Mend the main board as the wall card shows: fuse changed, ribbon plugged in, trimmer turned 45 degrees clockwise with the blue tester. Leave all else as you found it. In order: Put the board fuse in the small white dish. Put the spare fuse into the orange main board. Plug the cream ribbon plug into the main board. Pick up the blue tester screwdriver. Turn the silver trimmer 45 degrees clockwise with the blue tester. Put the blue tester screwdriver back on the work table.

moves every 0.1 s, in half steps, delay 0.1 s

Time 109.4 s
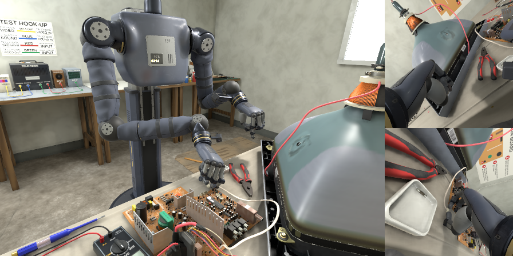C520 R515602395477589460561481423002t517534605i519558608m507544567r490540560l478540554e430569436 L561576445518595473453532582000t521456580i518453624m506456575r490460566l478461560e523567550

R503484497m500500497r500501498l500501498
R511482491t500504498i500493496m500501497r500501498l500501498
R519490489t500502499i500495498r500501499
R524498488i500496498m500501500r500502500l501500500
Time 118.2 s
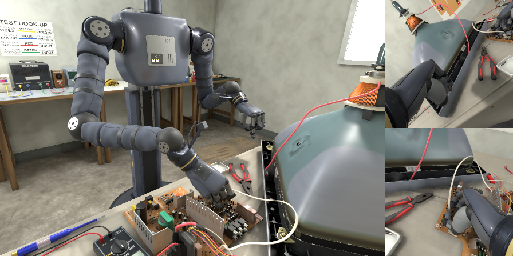C520 R524598381537587532566500425003t518534606i518558608m507545562r490542556l478541551e416560415 L561576445518595473453532582000t521456580i518453624m506456575r490460566l478461560e523567550

hold
hold
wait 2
R499502498
R499504498
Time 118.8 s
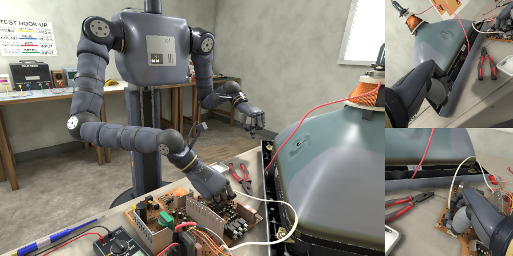C520 R524598380536587533568500427003t518534606i518558608m507545563r490542556l478541551e416559414 L561576445518595473453532582000t521456580i518453624m506456575r490460566l478461560e523567550

R500506500
R501506502
R501508502i502491495r500501499
R500508503500502500500t500509496i502490494
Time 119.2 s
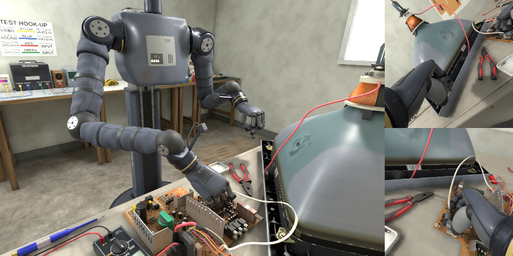C520 R524599380536587533568500427003t518534606i518558608m507545562r490542556l478541551e416559414 L561576445518595473453532582000t521456580i518453624m506456575r490460566l478461560e523567550

R500510503500508500500t500511495i503488493
R500510503500514500500t500513494i503487492
R500508503500518500500t500515493i501486491
R500508503501518502500t501516491i499485490
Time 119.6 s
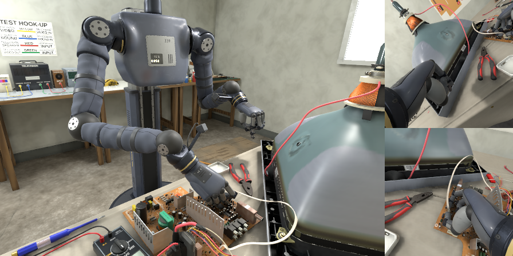C520 R524599380538587531564499423002t518534606i523557608m507545562r490543556l478542551e416561416 L561576445518595473453532582000t521456580i518453624m506456575r490460566l478461560e523567550

R497510500501518502500i503484489
R497510500501514502500
R496508498500500500500
R497510497498486501500
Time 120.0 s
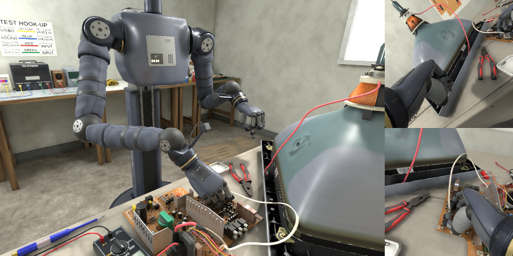C520 R524599380542587526554500416003t517534606i519558608m507545562r490543556l478542551e417563420 L561576445518595473453532582000t521456580i518453624m506456575r490460566l478461560e523567550

R496514498500486503500
R496516498
R493520498
R493524498
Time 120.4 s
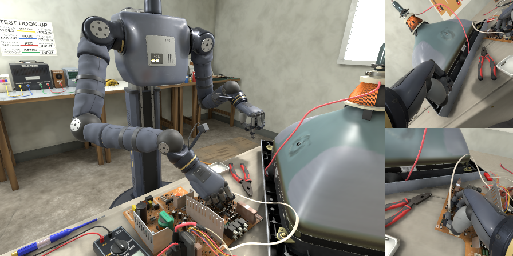C520 R524600380540587529560499420003t518534606i519558608m507545562r490543556l478542551e416562417 L561576445518595473453532582000t521456580i518453624m506456575r490460566l478461560e523567550

R493526498
R492528499
hold
hold
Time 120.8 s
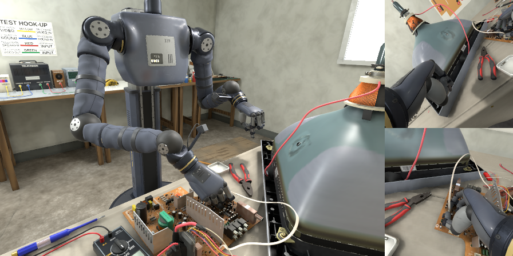C520 R524600380540587529560498420003t519534606i519558608m507545562r490543556l478542551e416562418 L561576445518595473453532582000t521456580i518453624m506456575r490460566l478461560e523567550

hold
R494518499
R497510500
R498502501
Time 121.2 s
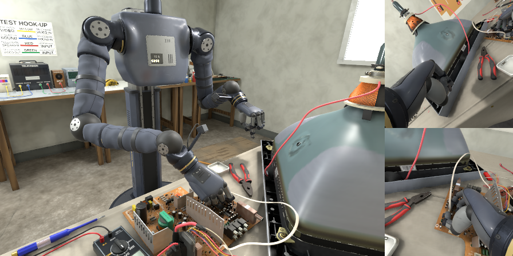C520 R524600380540587529560499420003t519534605i519558608m507545562r490543556l478542551e416562418 L561576445518595473453532582000t521456580i518453624m506456575r490460566l478461560e523567550

R500496500
R500496500
Rt500515492i502486491
R500496500i503485490
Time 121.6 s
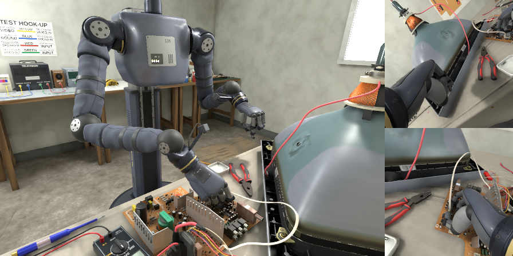C520 R524600380539587529560500420003t519534606i519558608m507545562r490543556l478542551e416562417 L561576445518595473453532582000t521456580i518453624m506456575r490460566l478461560e523567550

Rt501516491i503484490
Rt500513493i501488493
Rt501504498i502495498
Rt501499500i501500500
Rt501497500i501502500
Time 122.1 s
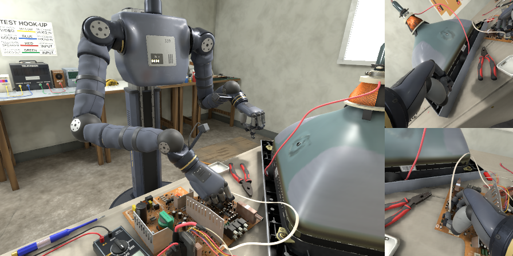C520 R524600380539587529560500420003t518534607i518558608m507545562r490543556l478542551e416562417 L561576445518595473453532582000t521456580i518453624m506456575r490460566l478461560e523567550

Rt501496500i501504499
R498502501t500495500i500505499
Rt499497500i499506500m500499505r500498504l500499503
Ri498504500m500498507r500499503
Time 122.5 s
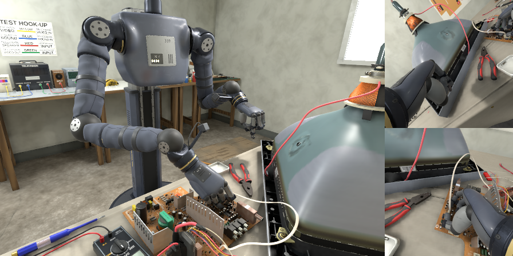C520 R524599380539587529560500420008t519530607i520561608m507545562r490543556l478542551e416562417 L561576445518595473453532582000t521456580i518453624m506456575r490460566l478461560e523567550

Rt499500500m500499508r500498507l501498506
Rm500500506r500499504l501499503
R499500498m500500505l500500502
R492492494r500500502l500500502
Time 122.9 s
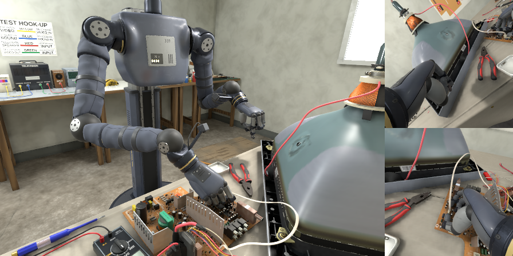C520 R524599380539587529560500420011t518529607i518565608m507544571r490540562l479539556e416562417 L561576445518595473453532582000t521456580i518453624m506456575r490460566l478461560e523567550

R484482487
R479472484r500500502
R476464484r500500502l500500502
R466450484496500501500r500500502
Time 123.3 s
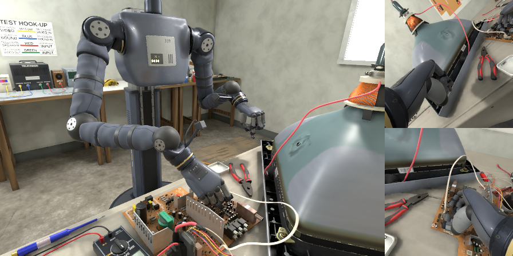C520 R521596378539587529560500420011t518529607i518565608m507543574r490540564l478539558e414561416 L561576445518595473453532582000t521456580i518453624m506456575r490460566l478461560e523567550

R456440487491502502500
R443442500481504505500
R436452517472504507500
R437460521470504507500
